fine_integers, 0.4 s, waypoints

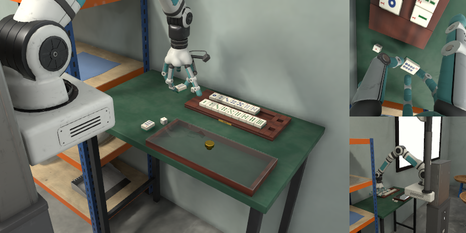R 624 119 67, 2 0 -100, -88 47 -2, 40, tips 0 -27 146, 110 -36 132, 17 24 147, -16 22 146, -108 -35 133. Base. Camera -209 -632 612, 63 58 -52, 68 -73 1
62389,11864,6736,-16018,26811,-147,3976,0,-2714,14632,10999,-3564,13191,1680,2405,14696,-1616,2183,14636,-10824,-3511,13349,0,0,0

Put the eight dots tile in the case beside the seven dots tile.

65067,3881,7917,-5347,30530,-36,3786,0,-2582,14585,10917,-3566,13274,1650,2255,14616,-1616,2161,14589,-10909,-3534,13170,0,-1,1
